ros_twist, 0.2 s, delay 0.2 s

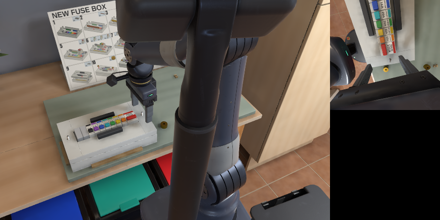R 388 88 118, 0 0 -100, 98 19 0, 78. Camera -290 292 806, 66 -28 -70, -36 -93 3

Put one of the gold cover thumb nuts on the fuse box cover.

twist: {linear: {x: -0.001, y: -0.106, z: -0.131}, angular: {x: 0.00, y: 0.00, z: 0.07}}
gripper: {position: 0.038}
